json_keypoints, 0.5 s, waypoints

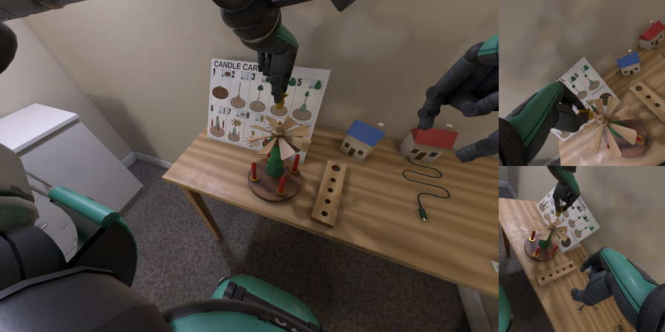R 372 -120 333, 0 -1 -100, 87 50 0, 25, tips 15 19 125, 15 74 126, 7 44 74, -10 40 66, -22 39 60. L 470 112 300, 8 0 -100, -99 9 -8, 0, tips 15 -38 124, 17 -52 125, 6 -45 63, -10 -43 56, -22 -42 51. Base. Head 23 42. Camera 139 31 473, 58 29 -76, 38 -92 -6
{"right": {"points": [371.0, -119.1, 452.6, 352.1, -131.2, 332.6, 391.0, -108.7, 332.6], "thumb": [15.0, 19.1, 124.6], "index": [15.2, 74.2, 125.5], "middle": [6.6, 43.8, 73.6], "ring": [-10.0, 39.9, 66.0], "little": [-21.7, 38.6, 60.0]}, "left": {"points": [460.2, 112.1, 419.5, 460.3, 112.4, 299.0, 480.2, 110.6, 300.7], "thumb": [14.6, -38.3, 123.7], "index": [16.6, -52.5, 124.9], "middle": [6.2, -45.0, 62.6], "ring": [-10.0, -43.2, 55.9], "little": [-22.0, -41.7, 50.6]}, "base": [0.0, 0.0, 0.000], "head": [0.399, 0.737]}

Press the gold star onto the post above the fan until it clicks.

{"right": {"points": [371.2, -117.6, 452.6, 352.3, -129.7, 332.6, 391.2, -107.2, 332.6], "thumb": [15.1, 19.1, 124.6], "middle": [6.6, 43.8, 73.7], "little": [-21.5, 38.6, 60.0]}, "left": {"points": [459.8, 109.0, 397.6, 459.8, 108.7, 277.2, 479.7, 107.1, 278.8], "thumb": [19.3, -66.7, 109.6], "index": [22.4, -25.3, 109.5], "middle": [6.2, -45.0, 63.1], "ring": [-10.1, -43.4, 55.8], "little": [-21.6, -41.7, 50.5]}, "base": [0.0, 0.1, 0.000]}
